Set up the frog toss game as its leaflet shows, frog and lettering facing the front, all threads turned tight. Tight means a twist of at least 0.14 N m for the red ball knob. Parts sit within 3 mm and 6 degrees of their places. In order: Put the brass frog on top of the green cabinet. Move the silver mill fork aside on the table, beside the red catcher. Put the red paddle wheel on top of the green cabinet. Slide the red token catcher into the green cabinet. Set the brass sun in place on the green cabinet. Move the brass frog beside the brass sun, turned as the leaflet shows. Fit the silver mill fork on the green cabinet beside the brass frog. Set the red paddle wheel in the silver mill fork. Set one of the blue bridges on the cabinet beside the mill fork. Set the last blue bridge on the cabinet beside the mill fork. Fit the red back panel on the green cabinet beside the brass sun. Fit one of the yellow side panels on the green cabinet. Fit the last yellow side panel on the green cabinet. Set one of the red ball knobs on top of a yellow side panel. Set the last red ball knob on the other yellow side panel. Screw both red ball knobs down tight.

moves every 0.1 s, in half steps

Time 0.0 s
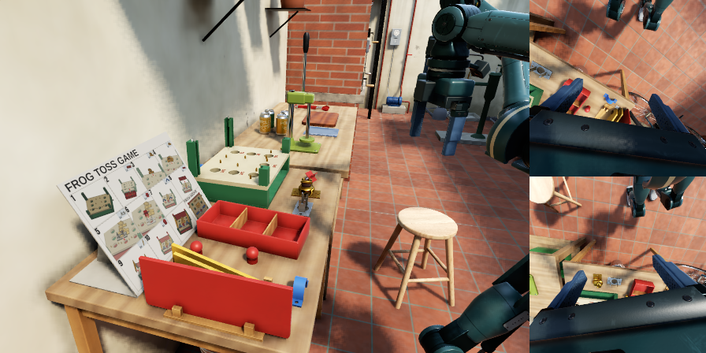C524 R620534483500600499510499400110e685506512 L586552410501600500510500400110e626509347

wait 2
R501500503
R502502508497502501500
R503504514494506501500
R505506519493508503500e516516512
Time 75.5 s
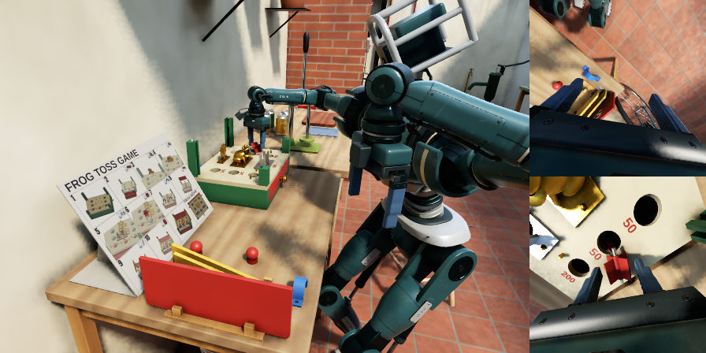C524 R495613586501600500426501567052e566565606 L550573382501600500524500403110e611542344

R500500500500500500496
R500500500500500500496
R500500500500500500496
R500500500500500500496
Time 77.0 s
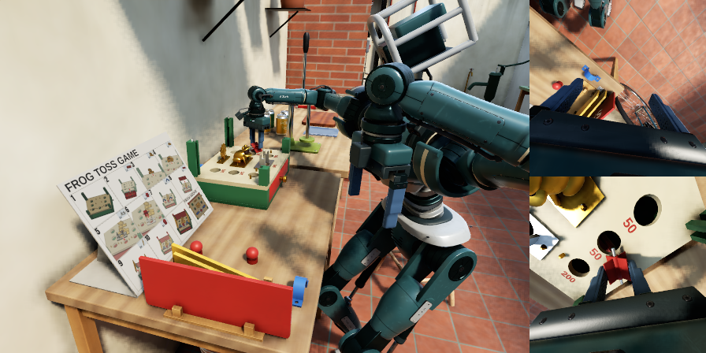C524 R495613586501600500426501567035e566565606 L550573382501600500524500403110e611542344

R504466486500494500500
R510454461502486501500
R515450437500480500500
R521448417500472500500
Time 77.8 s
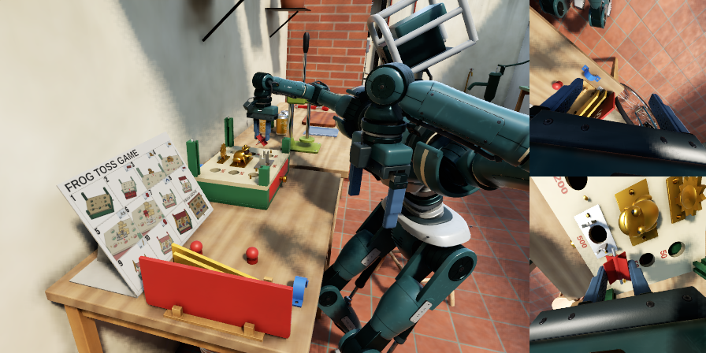C524 R500597559501600501409500540035e557560603 L550573382501600500524500403110e611542344

R516500432498478499500e474480489
R512506453498484499500e481484488
R507508469498490499500e486488492
R502506485
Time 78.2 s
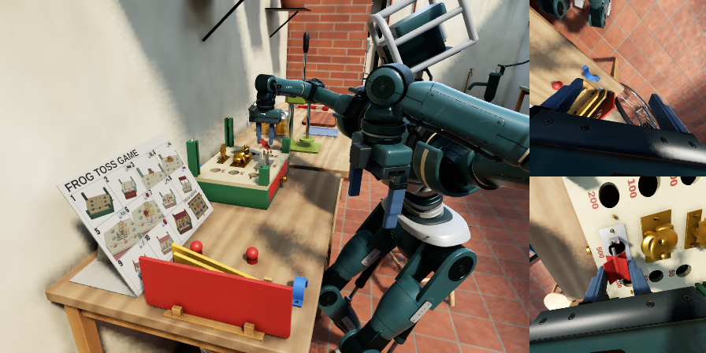C524 R503598548501600500404501529035e553557601 L550573382501600500524500403110e611542344

R501500494500498500500
hold
hold
R497514501
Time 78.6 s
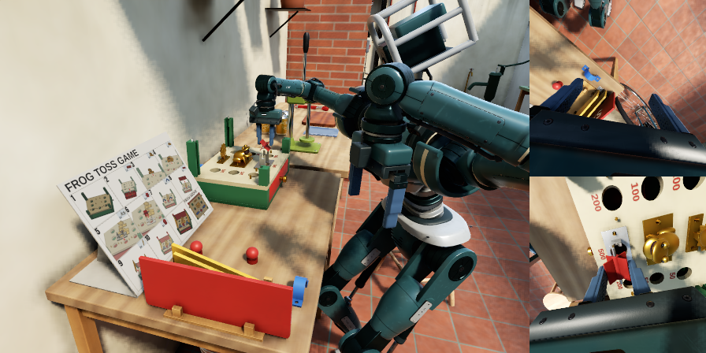C524 R503598547501600500404501528035e552557601 L550573382501600500524500403110e611542344

R496528500
R496532500
R497524498
R498520499
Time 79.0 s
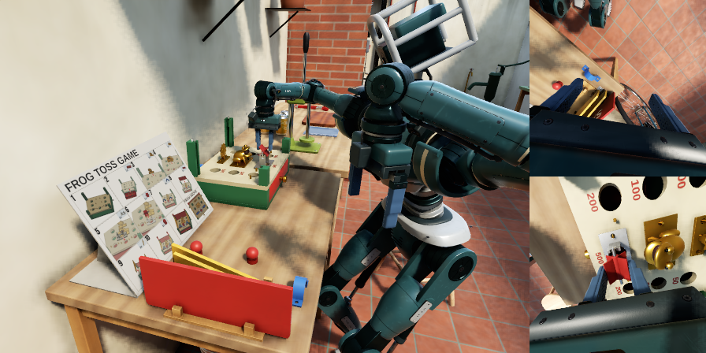C524 R502603547501600500404501528035e552557601 L550573382501600500524500403110e611542344

R498520499
R500520500
R500516500
R500510500498494499500
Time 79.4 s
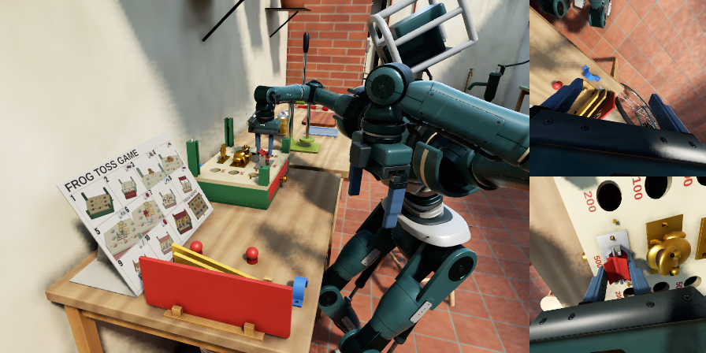C524 R502607547501600500404501528035e553558601 L550573382501600500524500403110e611542344

R500504500498488499500
R500500500500490500500
hold
hold
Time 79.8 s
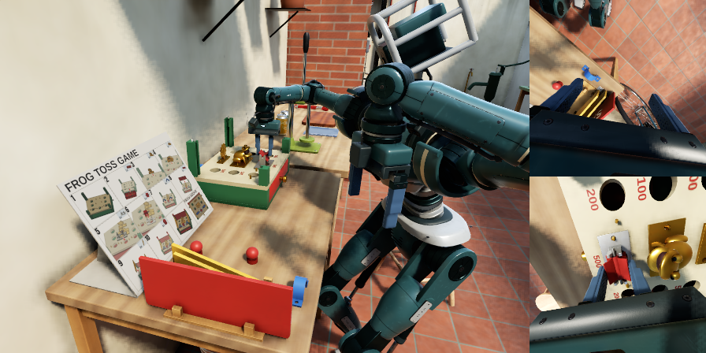C524 R502608547501600500403501523035e553558601 L550573382501600500524500403110e611542344

R500504500
R500506500
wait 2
R500504500500500500510
R499500502500500500517
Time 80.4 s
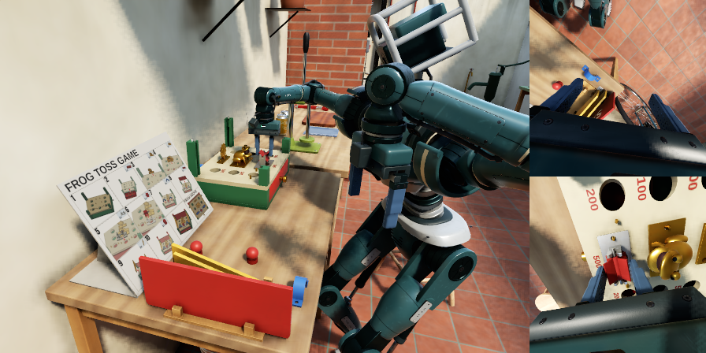C524 R502608547501600500403501523044e553558601 L550573382501600500524500403110e611542344

hold
hold
hold
R500496500
R500478500
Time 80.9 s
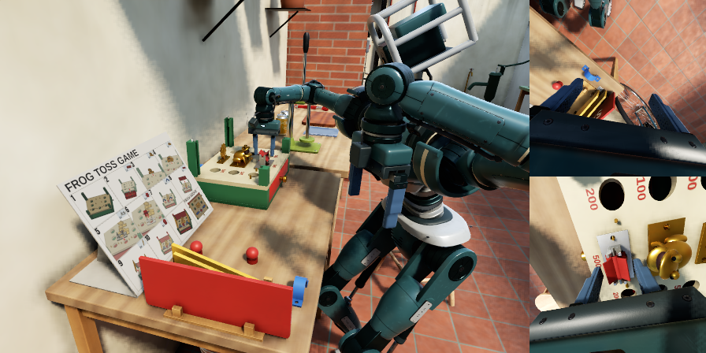C524 R502608547501600500403501523052e553558601 L550573382501600500524500403110e611542344

R496458502
R470444514506496499503
R438442525510490499500
R404462537515486498500
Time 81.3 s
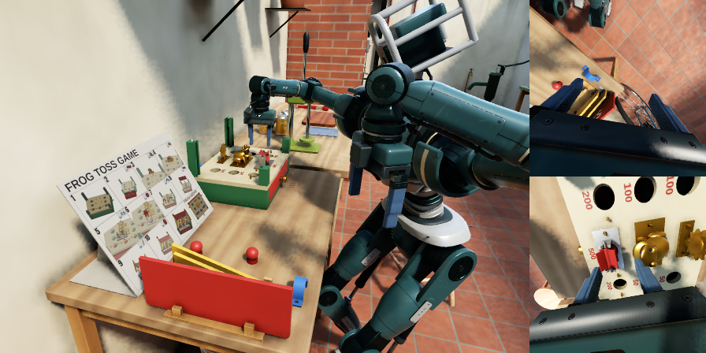C524 R496597550502600503402501520055e548555599 L550573382501600500524500403110e611542344

R385484546518484497500e436458456
R374498552518482497500
R371496552519482500500
R374500552521482501500
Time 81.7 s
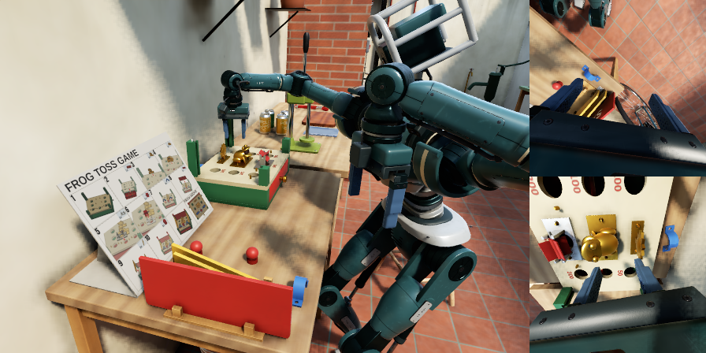C524 R471595560503599515400502508055e534548589 L550573382501600500524500403110e611542344

R374506552521480501500
R382532547518482502500
R394562543517484503500
R412590535514488504500
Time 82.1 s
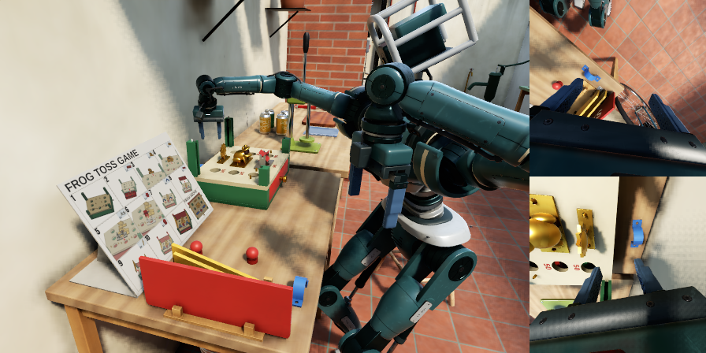C524 R447601570501596528400502496055e520548573 L550573382501600500524499403110e611542344

R428602529512490503500
R448598520508492502500
R467586512505494503500
R481564507
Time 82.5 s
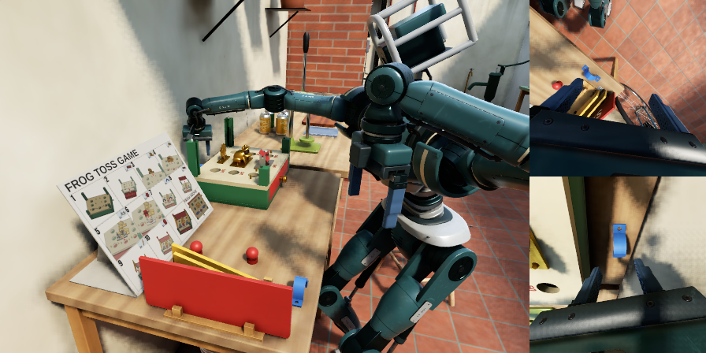C524 R437618574499594533400502491055e512559561 L550573382501600500524500403110e611542344

R490544505502498501500
R496522502
hold
R500502500
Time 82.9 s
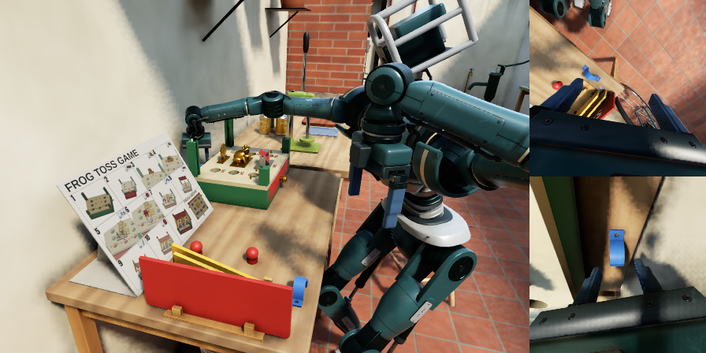C524 R435626575498594534401502489055e511562559 L550573382501600500524500403110e611542344

hold
R500502500502500501492
R500510504508504502500
R500518512513506501500
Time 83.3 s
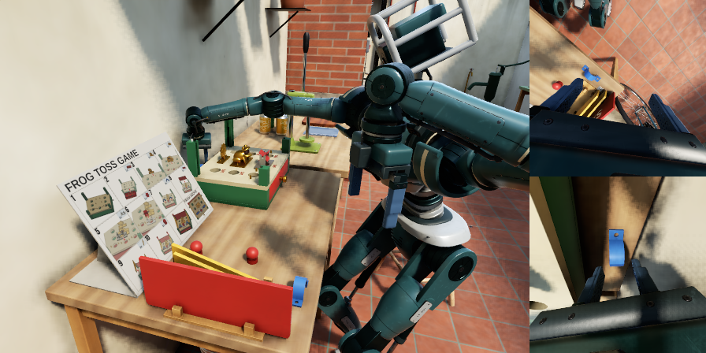C524 R435627576497593536400501490047e511562559 L550573382501600500524500403110e611542344

R499526513516508501500
R500526512518508502500
R499524509513506501500
R500518507508504502500
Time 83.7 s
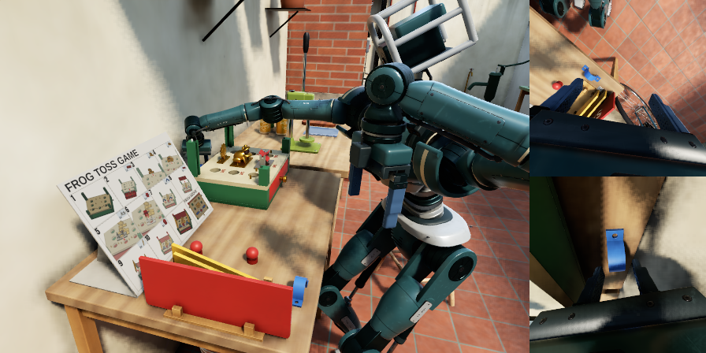C524 R435632578499589546400501495047e509566554 L550573382501600500524500403110e611542344

R501512503
hold
hold
R500498500500500500460
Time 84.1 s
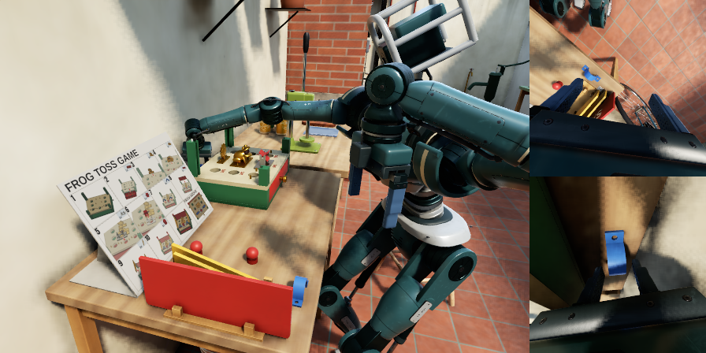C524 R435633579498588548400500496047e509567554 L550573382501600500524500403110e611542344

R500498500500500500460
R500500500500500500460
R500500500500500500464
hold
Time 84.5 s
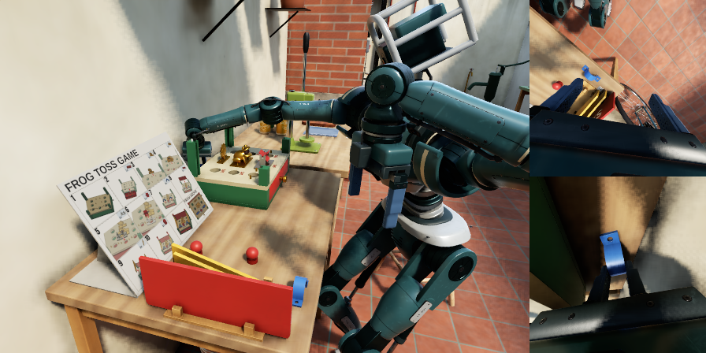C524 R435633579498588548400500496026e509567554 L550573382501600500524500403110e611542344

hold
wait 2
R503480499500504500500
R509456501502512501500
R525426501502528501500
